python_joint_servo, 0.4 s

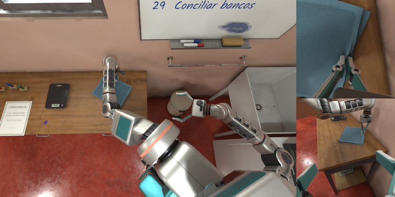R joints 76 -8 -88 87 -81 45 -63, 291 329 1073, -42 77 -48, 82 55 16, 144. L joints -21 53 49 67 88 -117 99, 202 854 824, -2 -1 -100, 96 28 -2, 4. Torso joints 362. Camera 6 293 1942, 22 21 -95, 70 -72 0
right.servo_j([1.323, -0.131, -1.545, 1.524, -1.416, 0.793, -1.099])
right.gripper.move(0.144)
left.servo_j([-0.373, 0.921, 0.850, 1.170, 1.543, -2.043, 1.721])
left.gripper.move(0.004)
torso.move(0.362)

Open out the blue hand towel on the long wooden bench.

right.servo_j([1.324, -0.131, -1.545, 1.526, -1.417, 0.791, -1.097])
left.servo_j([-0.452, 0.848, 0.991, 1.293, 1.557, -2.029, 1.691])
left.gripper.move(0.000)
